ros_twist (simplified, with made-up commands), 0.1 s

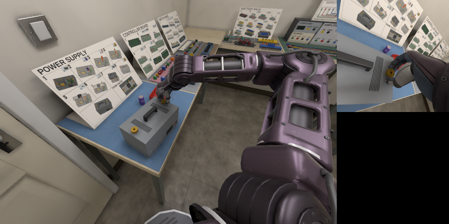R 481 -238 129, -1 0 -100, 100 5 -1, 23, tips 13 21 104, 20 57 105, 5 57 105, -9 35 47, -18 35 42. Base. Head -31 46. Camera 120 -45 483, 60 -36 -72, -51 -86 0

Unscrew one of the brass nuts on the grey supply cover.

twist: {linear: {x: -0.004, y: 0.011, z: 0.000}, angular: {x: 0.05, y: 0.03, z: -2.03}}
gripper: {position: 0.022}
thumb: {thumb_x: 0.000, thumb_y: 0.000, thumb_z: 0.000}
index: {index_x: 0.000, index_y: 0.000, index_z: 0.000}
middle: {middle_x: 0.000, middle_y: 0.000, middle_z: 0.000}
ring: {ring_x: 0.000, ring_y: 0.000, ring_z: 0.000}
little: {little_x: 0.000, little_y: 0.000, little_z: 0.000}
cmd_vel: {linear: {x: 0.000, y: 0.000}, angular: {z: 0.00}}
head: {pan: 0.00, tilt: 0.00}
